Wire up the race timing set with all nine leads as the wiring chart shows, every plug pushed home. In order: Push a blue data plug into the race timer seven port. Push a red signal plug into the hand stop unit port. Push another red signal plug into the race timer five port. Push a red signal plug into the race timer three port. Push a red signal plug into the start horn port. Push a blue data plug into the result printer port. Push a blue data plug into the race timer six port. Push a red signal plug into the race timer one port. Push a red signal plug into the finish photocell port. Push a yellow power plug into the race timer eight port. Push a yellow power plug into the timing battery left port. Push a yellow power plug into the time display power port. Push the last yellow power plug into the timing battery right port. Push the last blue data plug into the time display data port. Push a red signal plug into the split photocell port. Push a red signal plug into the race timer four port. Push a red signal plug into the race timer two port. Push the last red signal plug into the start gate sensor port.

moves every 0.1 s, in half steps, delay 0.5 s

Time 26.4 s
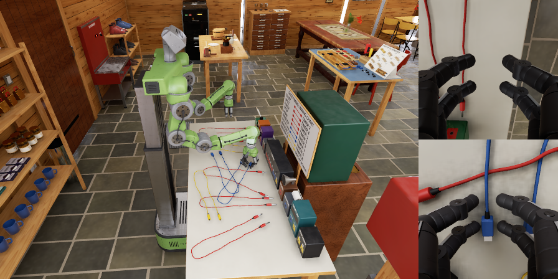C535 R556774565499600499411500545018t518483646i518516647m482518646r482482646e482713546 L530753695500600500496500600030t518523647i518477647m482477647r482523647e471712651

Rt500504501i500496501
Rt500504500i500495500
Rt500504500i500495500
Rt500505500i500494500
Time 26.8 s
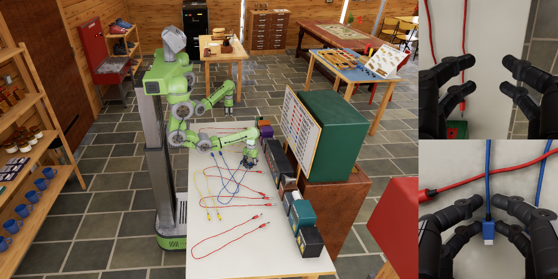C535 R556775565499600499411500545007t518488646i518511646m482515647r482485647e482714546 L530753695500600500496500600030t518523647i518477647m482477647r482523647e471712651

Rt500506500i500494499
Rt500507499
Rt500510495i500486493m500489496r500511496
Rt500525485i500465477m500468483r500532483
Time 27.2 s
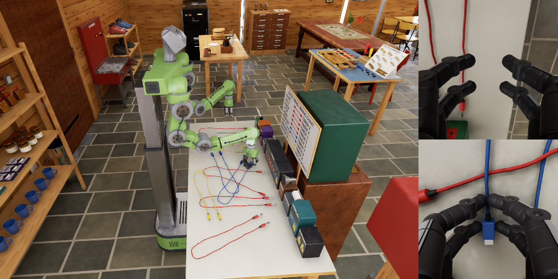C535 R556775565499600499411500545000t518492647i518507647m482516647r482484647e482714546 L530753695500600500496500600030t518523647i518477647m482477647r482523647e471712651

R497502500500502500500t500536473i500451457m500454467r500547466
Rt500540468i500448449m500451460r500549459
R498500499t500537470i500449450m500452461r500549460
hold
